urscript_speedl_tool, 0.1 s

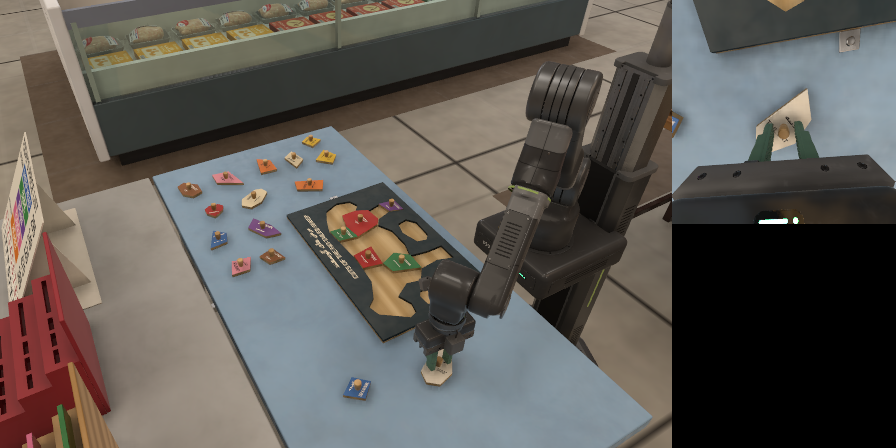R 202 920 667, 0 100 0, 91 -1 42, 27. Base. Camera 945, -1 64 77, 100 1 0

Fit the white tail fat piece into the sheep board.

speedl(in_tool([0.000, 0.000, 0.000, 0.00, 0.00, 0.00]), a=5)
rq_move(254)
set_base([0.000, 0.000, 0.00])
